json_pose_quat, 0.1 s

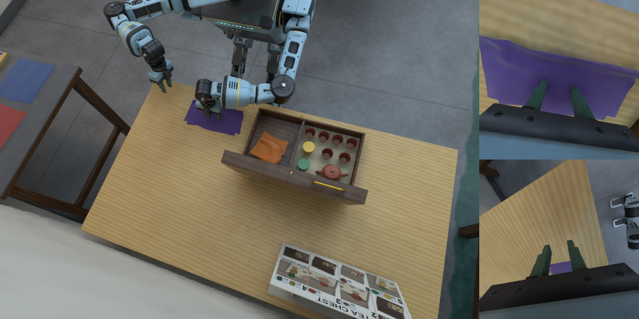R 472 -251 90, 18 0 -98, -97 17 -18, 32. L 516 -13 14, 1 -1 -100, 0 100 -1, 46. Base. Camera 1070 459 1222, -30 -22 -93, -33 94 -11
{"right": {"position": [0.472, -0.251, 0.090], "rotation": [0.069, -0.642, 0.762, -0.059], "gripper": 0.032}, "left": {"position": [0.516, -0.013, 0.014], "rotation": [0.004, 0.001, 1.000, -0.003], "gripper": 0.046}, "base": [0.000, 0.000, 0.000]}

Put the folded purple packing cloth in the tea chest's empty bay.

{"left": {"position": [0.516, -0.013, 0.010], "rotation": [0.004, -0.004, 1.000, -0.003], "gripper": 0.041}}
